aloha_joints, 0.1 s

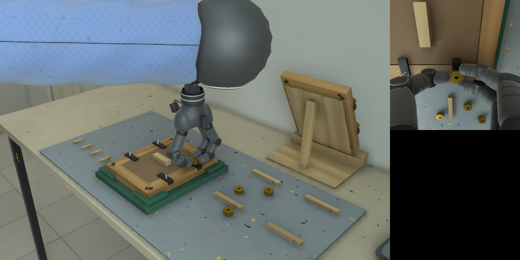R joints 87 41 -98 98 -81 -4 151, 775 -240 61, 0 0 -100, 100 -7 0, 13, tips 0 -19 158, 15 16 160, -15 17 160. Torso joints 721. Base. Camera 154 -921 614, 61 66 -44, 73 -68 -1
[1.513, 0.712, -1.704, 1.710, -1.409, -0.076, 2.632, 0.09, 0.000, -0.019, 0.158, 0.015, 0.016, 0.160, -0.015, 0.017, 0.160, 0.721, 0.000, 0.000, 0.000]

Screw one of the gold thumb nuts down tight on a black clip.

[1.511, 0.712, -1.702, 1.709, -1.410, -0.076, 2.652, 0.00, 0.000, -0.016, 0.157, 0.015, 0.013, 0.159, -0.015, 0.014, 0.159, 0.721, 0.000, 0.000, 0.000]
